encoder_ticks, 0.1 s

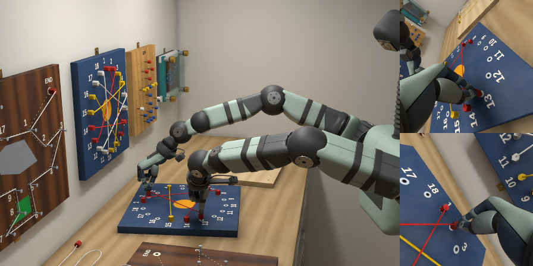R joints 119 17 15 54 12 -24 -24, 721 -292 876, 5 0 -100, 100 1 5, 0, tips 12 35 105, 14 44 106, 5 36 60, -8 34 54. L joints 115 -6 39 58 -4 -44 -63, 566 -116 875, 0 -5 -100, -9 100 -5, 0, tips 12 -33 105, 14 -42 105, 5 -36 60, -8 -34 54. Torso joints 602. Base. Camera 636 1247 1482, -5 -96 -27, -100 5 -1
3397,2237,2219,2667,2187,1776,1769,0,12,35,105,14,44,106,5,36,60,-8,34,54,3361,1977,2497,2707,1997,1549,1336,0,12,-33,105,14,-42,105,5,-36,60,-8,-34,54,602,0,0,2048

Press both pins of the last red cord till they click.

3386,2234,2217,2659,2186,1777,1768,0,12,40,104,15,40,104,5,36,60,-8,34,53,3353,1974,2495,2703,1996,1551,1334,0,13,-37,103,14,-39,104,5,-36,60,-8,-34,53,602,0,0,2048
